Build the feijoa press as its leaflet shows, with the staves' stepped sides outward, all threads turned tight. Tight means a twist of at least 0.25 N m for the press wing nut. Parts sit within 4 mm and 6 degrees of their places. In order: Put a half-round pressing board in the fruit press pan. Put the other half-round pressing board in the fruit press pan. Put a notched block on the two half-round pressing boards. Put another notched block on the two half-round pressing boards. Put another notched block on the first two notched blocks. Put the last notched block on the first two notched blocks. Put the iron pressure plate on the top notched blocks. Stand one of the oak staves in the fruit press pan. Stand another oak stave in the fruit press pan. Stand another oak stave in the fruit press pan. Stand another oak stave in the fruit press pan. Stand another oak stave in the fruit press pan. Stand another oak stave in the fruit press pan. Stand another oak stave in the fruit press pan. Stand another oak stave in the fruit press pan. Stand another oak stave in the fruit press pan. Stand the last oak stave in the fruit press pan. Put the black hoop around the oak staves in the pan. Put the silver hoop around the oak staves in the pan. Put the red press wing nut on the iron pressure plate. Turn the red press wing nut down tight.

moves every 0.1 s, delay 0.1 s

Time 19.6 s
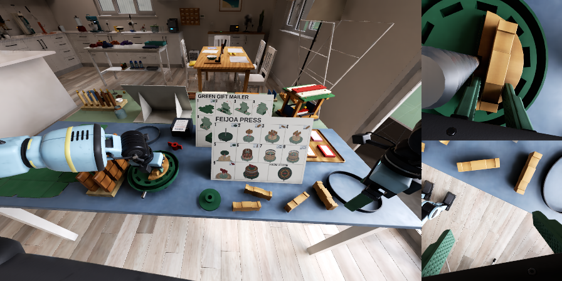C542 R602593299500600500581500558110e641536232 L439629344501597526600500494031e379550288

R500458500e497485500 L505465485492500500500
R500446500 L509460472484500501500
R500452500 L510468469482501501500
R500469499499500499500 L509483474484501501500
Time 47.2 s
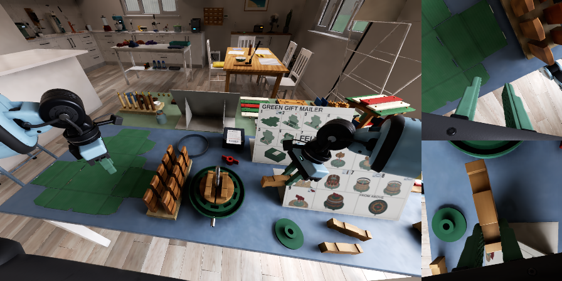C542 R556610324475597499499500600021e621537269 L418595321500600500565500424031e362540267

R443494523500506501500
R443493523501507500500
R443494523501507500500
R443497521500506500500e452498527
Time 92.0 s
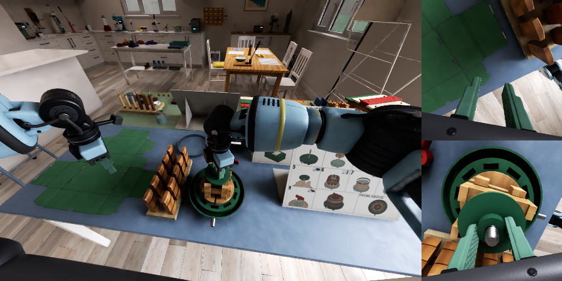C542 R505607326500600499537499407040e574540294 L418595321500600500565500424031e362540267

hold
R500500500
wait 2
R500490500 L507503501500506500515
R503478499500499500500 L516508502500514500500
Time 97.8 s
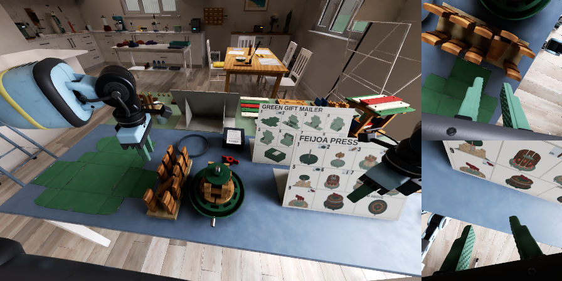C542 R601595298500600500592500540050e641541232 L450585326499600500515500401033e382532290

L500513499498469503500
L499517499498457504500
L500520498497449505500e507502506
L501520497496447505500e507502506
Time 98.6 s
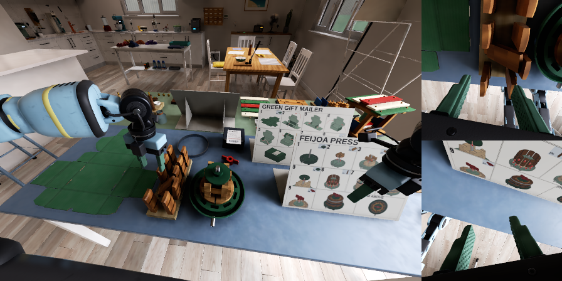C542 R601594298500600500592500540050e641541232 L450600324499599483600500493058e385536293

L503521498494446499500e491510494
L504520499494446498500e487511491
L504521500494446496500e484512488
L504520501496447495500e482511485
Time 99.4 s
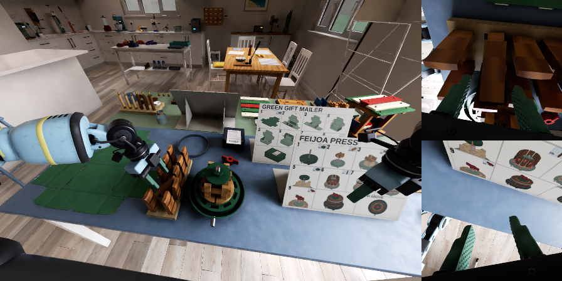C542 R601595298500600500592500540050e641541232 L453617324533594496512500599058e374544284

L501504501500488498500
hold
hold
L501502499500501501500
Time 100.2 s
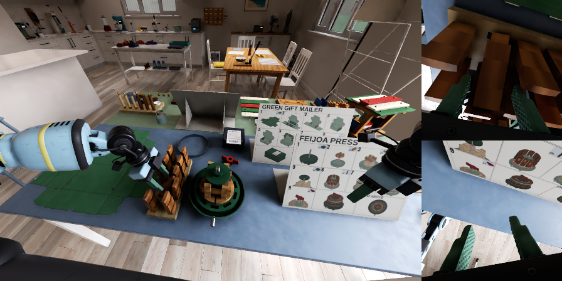C542 R601595298500600500592500540050e641541232 L455620323533594496509501600058e375546285

L501501500
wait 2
L501501500
L501503500
L501504500
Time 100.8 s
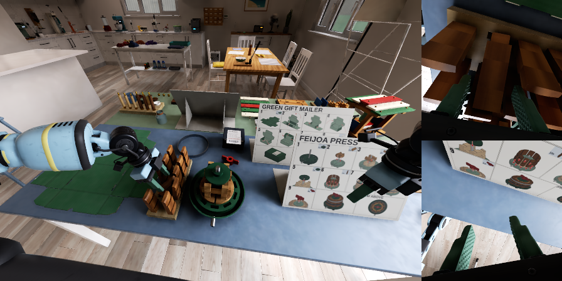C542 R601595298500600500592500540050e641541232 L455621324533594496509501600058e375546285

L502505500
L502505500
L502506500
L501506500
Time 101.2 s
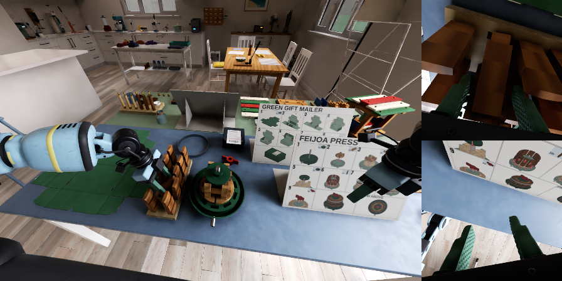C542 R601595298500600500592500540050e641541232 L456623323533594495509502600058e376547286

L501505500
L502505500
L502505499
L502506499
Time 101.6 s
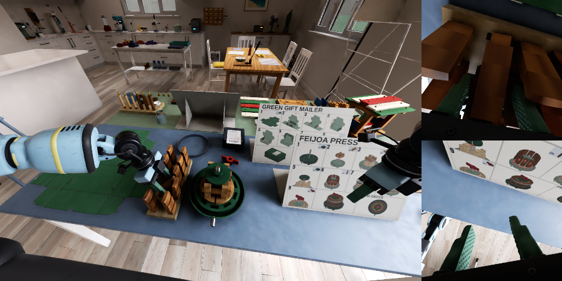C542 R601595298500600500592500540050e641541232 L457625323533594496509501600058e377548287

L502506500
L502505500
L502504500
L501504500
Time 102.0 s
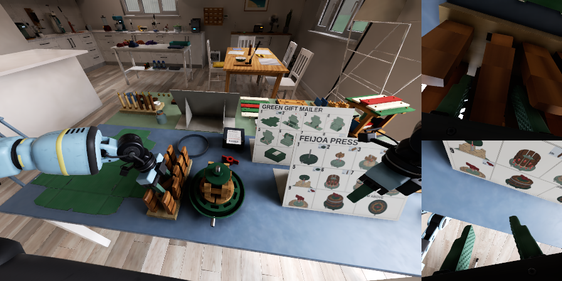C542 R601595298500600500592500540050e641541232 L457628323533594495509501600058e378549287

L501503500
hold
hold
hold
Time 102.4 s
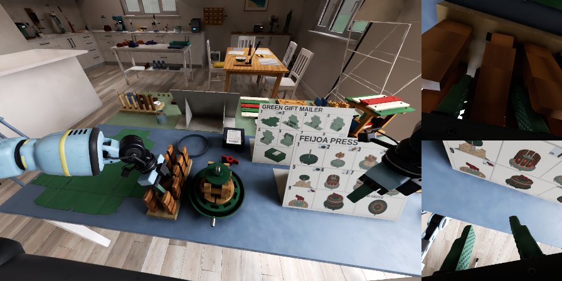C542 R601595298500600500592500540050e641541232 L458629323533594496509501600058e378550288

L500500500500501500468
hold
hold
hold
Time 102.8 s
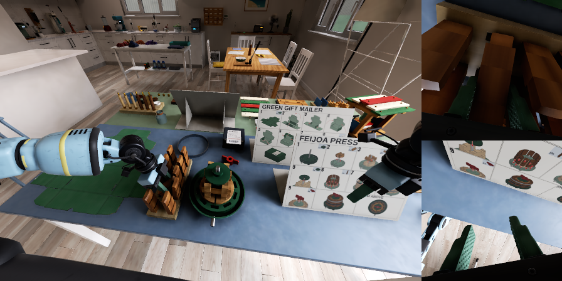C542 R601595298500600500592500540050e641541232 L458629323533594495510501599040e378550288

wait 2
L500491500
L500479500e497488498
L500463500
L502452499
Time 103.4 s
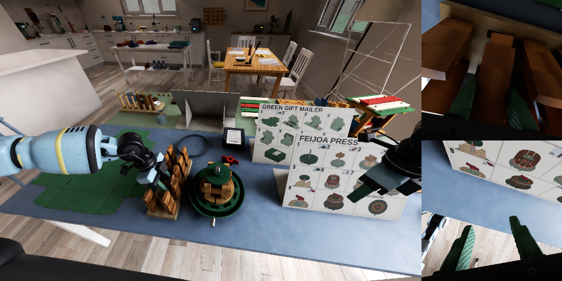C542 R601594298500600500592500540050e641541232 L458623323533594495510501599040e377545287

L510447500502503500500
L521450501503505499500
L535459502505509497500e517482514
R499500501500500500496 L546470503507512496500e525485520
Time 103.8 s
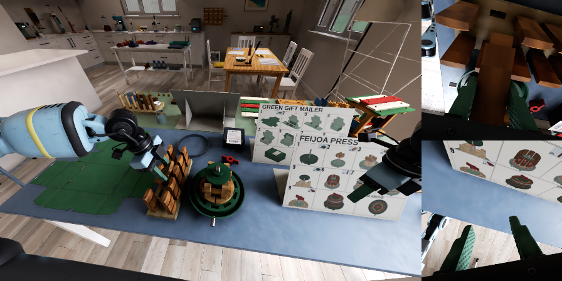C542 R601594298500600500592500540050e641541232 L464601324534594497515498599040e380537289

R493497502502498499500 L553477503508513495500e531489523
R484493504505496498500 L555480503509513494500e532493522
R469487509509492497500 L555481502509514493500e532495520
R456481512512489497500 L555481502508514492500e535496519
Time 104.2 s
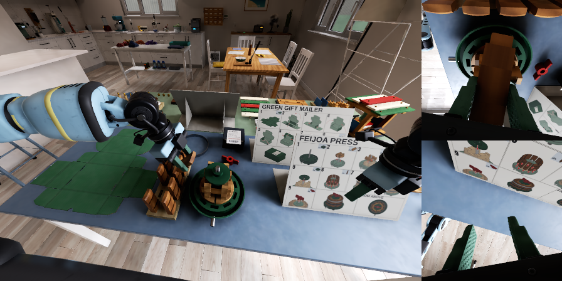C542 R594592300502600507589495545046e640539236 L489590325542591501536482592040e394534299

R448477514515487497500 L555480502507514492500
R445476515516487497500 L555481502507513492500
R444476516517487498500 L555481502506513491500
R443475515517486499500e480483534 L555481502506514491500
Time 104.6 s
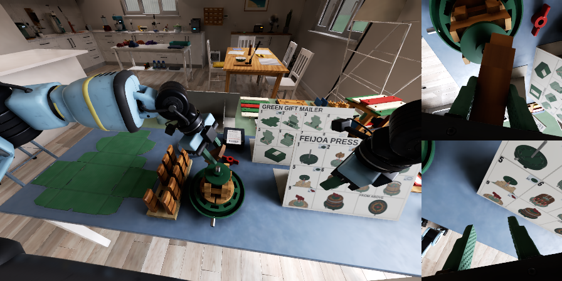C542 R574583306504596527580481557046e635535249 L510583326551586501549470582040e410533306

R443475515516486499500e477481535 L554486501506514491500
R443475514516486500500e475484534 L551493500505512491500
R444476514516487502500e474487531 L533505501503508494500
R449477513515488502500e474488527 L515513501
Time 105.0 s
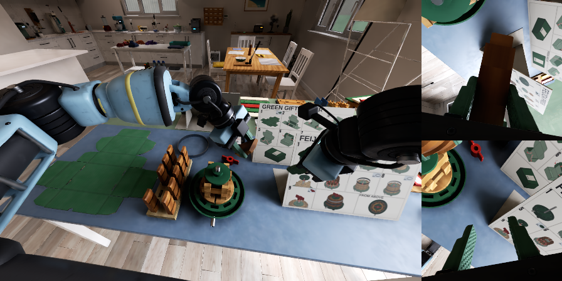C542 R550572312497587550567465566046e624527263 L533579326561579496559458569039e425537309

R461483509511490502500 L503512501
R475489505507494501500 L500505500500500499500
R489494503504497501500
hold
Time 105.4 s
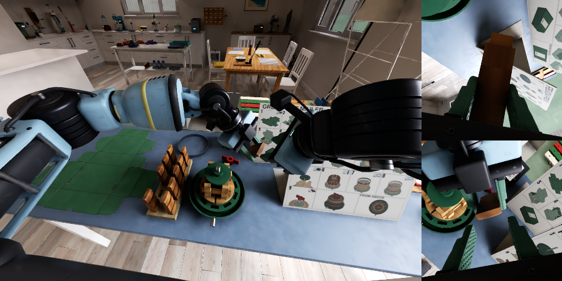C542 R535565315489579561560456567046e618525269 L535582326562578496560456567039e426539310

hold
hold
R500505502
R500508504501499500500
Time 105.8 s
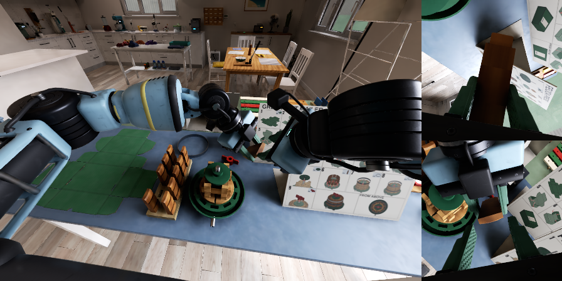C542 R535565316488578561560456567046e618525269 L535582326562578496560457567039e425539310

R500507504
hold
hold
hold
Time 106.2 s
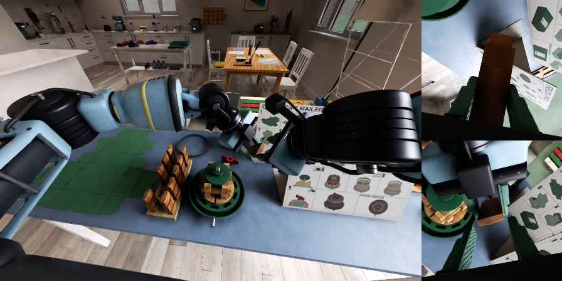C542 R535568317487578562559456568046e618527270 L535582326562578496560457567039e425539310

hold
R499502502
R499504503
R499505504
R499504504
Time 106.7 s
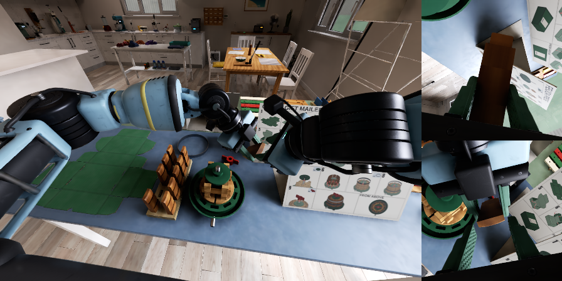C542 R534569318487578562559456568046e618527270 L535582326562578496560457567039e425539310

R499504503
R500505503
R500505504
R499505504
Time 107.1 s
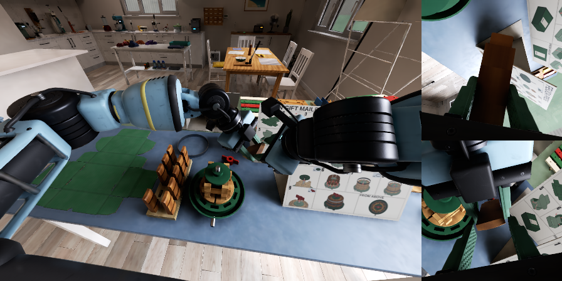C542 R534571320487578562559456568046e617529271 L535582326562578496560457567039e425539310

R499505503
R499504503
R499504504
R499504504
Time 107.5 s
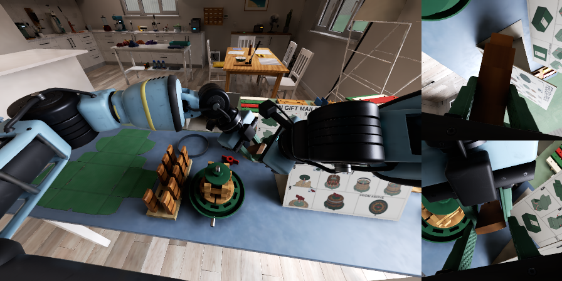C542 R534573321487578562559456568046e617530272 L535582326562578496560457567039e425539310

R500504503
R500503502
hold
hold
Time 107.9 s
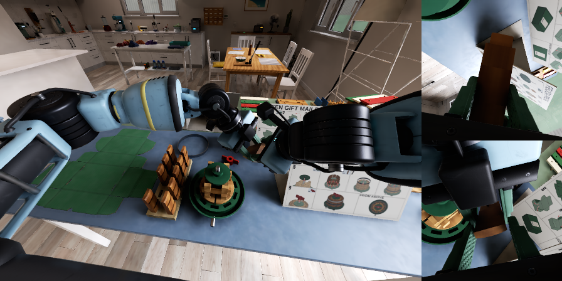C542 R534574322487578562559456568046e616531272 L535582326562578496560457567039e425539310

hold
R500500500500500500480
hold
hold
hold
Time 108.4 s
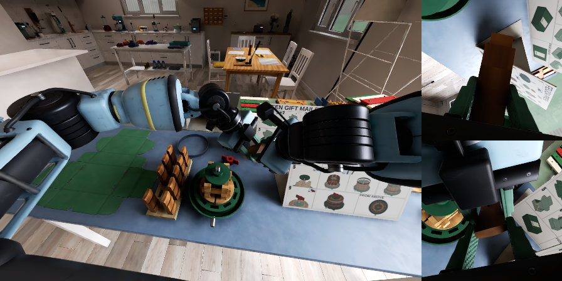C542 R534574322487578562559456568040e616531272 L535582326562578496560457567039e425539310

hold
hold
L499500500500500500514
hold
L500500500
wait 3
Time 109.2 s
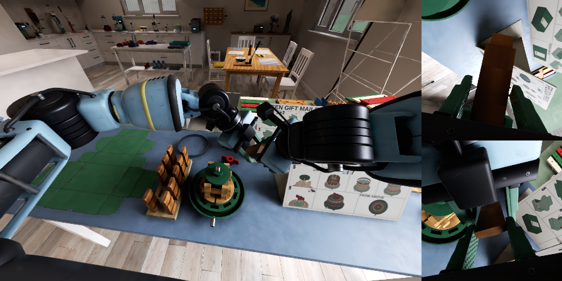C542 R534574322487578562559456568040e616531272 L534582326562578496560457567053e425539310

L494493500
L486483501
L473470502500501501500
L461465500500504502500
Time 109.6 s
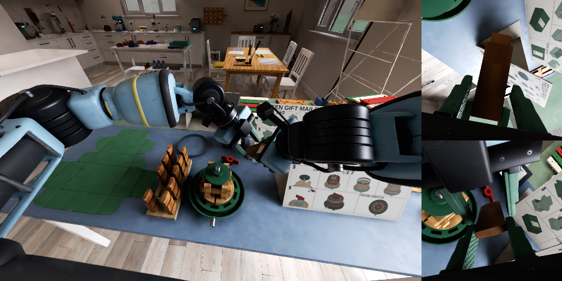C542 R534574322487578562559456568040e616531272 L528575326561579495560457567053e420536308

L448476498501512505500
L438495495502521509500e467498490
L433509494503527511500e468501489
L432516494504529511500
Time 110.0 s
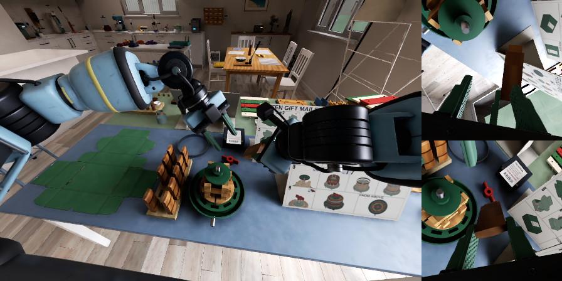C542 R534575322487578562559456568040e616531272 L500572325547586481583464543053e406535304

L431521494505530512500
L431520494507531511500
L431520495508531511500
L431520496509530510500
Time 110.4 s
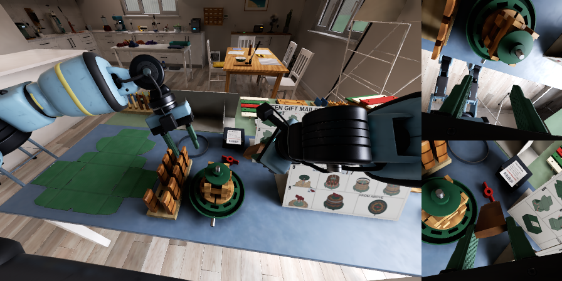C542 R534575322487578562559456568040e616531272 L471580323523594475597476499053e393537299

L431520497510530509500
L432520497511531508500e465503474
L432520498511531506500e463504469
L433519499512530505500e461507463
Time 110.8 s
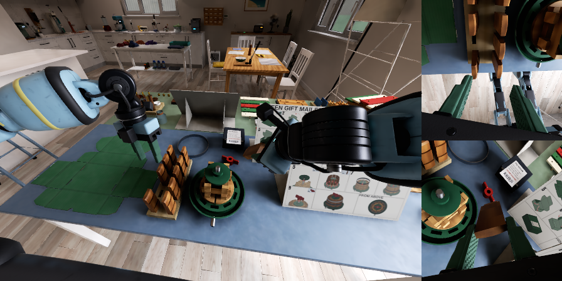C542 R534575322487578562559456568040e616531272 L442588322505599485588488453053e378539287

L435518499512529504500e463508459
L441515499511527502500
L456512499508520501500
L472509499506513501500
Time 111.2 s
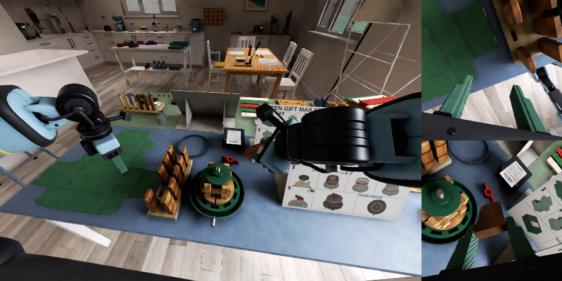C542 R534575322487578562559456568040e617531273 L420595322500600498567499426053e364543271

L487504500
L496501500501502500500
hold
hold
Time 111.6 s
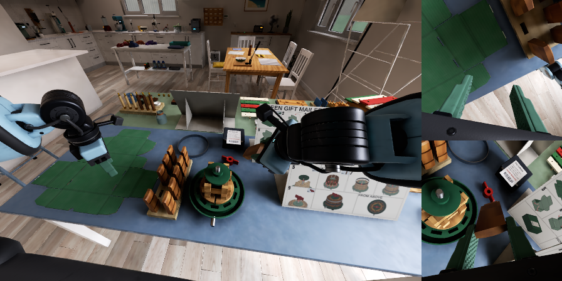C542 R534575322487578562559456568040e616531273 L417595321500600500564500423053e362544267

R496506495495503499500 L501500500
R492513489490508498500
R486525480481514498500
R480535472473519499500e462504528
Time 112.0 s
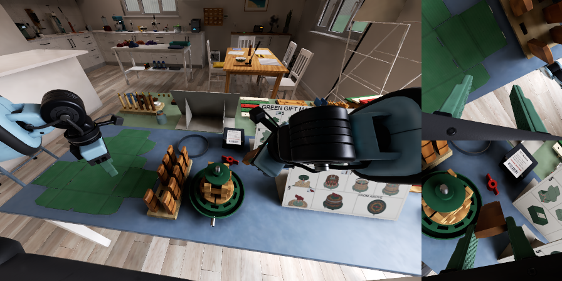C542 R531581318495587550566465567040e609531278 L418595321500600500564500423053e362544268

R475540467469522501500e462511527
R473540467469522503500
R473540479474519504500
R476540493481514504500
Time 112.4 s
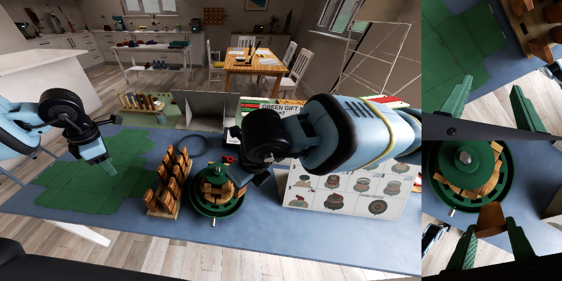C542 R520598305502600509585494552040e595539288 L418594321500600500564500423053e362544267

R483530505490507503500
R490518509
R496507506
hold
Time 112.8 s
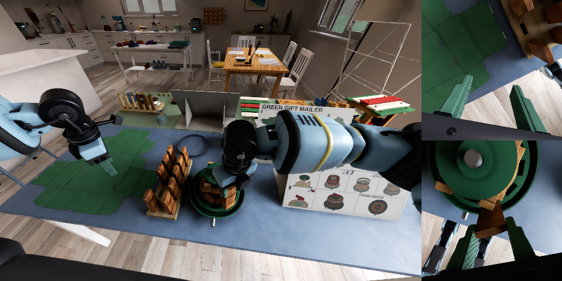C542 R514607307500600500589500547040e590545290 L418595321500600500564500423053e362544267

hold
hold
R500500501500501500500
hold
R501500501500502500500
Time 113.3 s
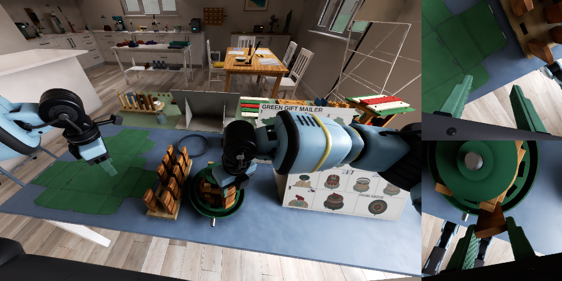C542 R514607308500600500589500546040e590545290 L418595321500600500564500423053e362544267

R501500502500503500500
R501500502500503500500
R500501502500503500500
R500502502500503500500
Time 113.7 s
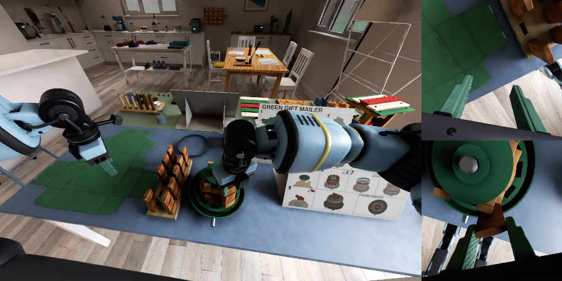C542 R515607308500600500591500542040e590546290 L418595321500600500564500423053e362544267

R500504501
R500505500
R500505500
R500505500
